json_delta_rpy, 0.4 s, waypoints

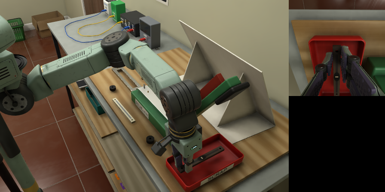R 376 -547 66, 14 -6 -99, 40 92 0, 15. Camera -28 -731 638, 62 49 -61, 60 -80 -3

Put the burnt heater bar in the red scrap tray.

{"arm": {"position": {"x": -0.3, "y": 0.3, "z": -23.5}, "grip": 0.10}}
